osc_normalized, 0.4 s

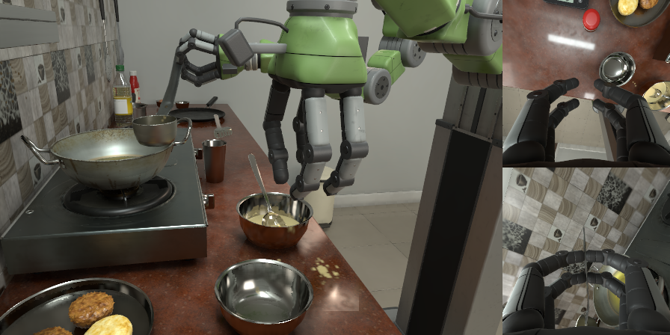R 667 -82 373, 98 -19 -6, -15 -47 -87, 0, tips 18 -7 129, 18 6 129, -18 7 130, -18 -7 131. L 549 454 300, 0 0 -100, 17 -99 0, 21, tips 18 18 146, 18 -19 147, -18 -19 147, -18 19 147. Camera 675 779 434, -20 -92 -35, -98 20 3

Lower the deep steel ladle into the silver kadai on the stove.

[0.244, -0.384, -0.023, -0.020, -0.031, -0.063, 1.00, 0.000, 0.000, 0.000, 0.000, 0.000, 0.000, 0.000, 0.000, 0.000, 0.000, 0.000, 0.000, 0.000, 0.000, 0.000, 0.000, 0.000, 0.000, 0.66, 0.000, 0.000, 0.000, 0.000, 0.000, 0.000, 0.000, 0.000, 0.000, 0.000, 0.000, 0.000]
